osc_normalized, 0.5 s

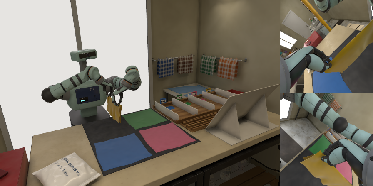R 382 88 187, 1 0 -100, 0 100 0, 0, tips 12 36 103, 17 47 104, 4 47 104. L 578 88 187, 0 0 -100, 0 100 0, 0, tips 14 -36 103, 18 -48 105, 4 -46 104. Base. Camera 1585 -242 589, -86 41 -31, 44 90 -5

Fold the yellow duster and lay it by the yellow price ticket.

[0.000, 0.000, 0.000, 0.000, 0.000, 0.000, 1.00, 0.000, 0.000, 0.000, 0.000, 0.000, 0.000, 0.000, 0.000, 0.000, -0.002, 0.002, 0.001, 0.000, 0.000, 0.000, 1.00, 0.000, 0.000, 0.000, 0.000, 0.000, 0.000, 0.000, 0.000, 0.000, 0.022, 0.533, -0.005]
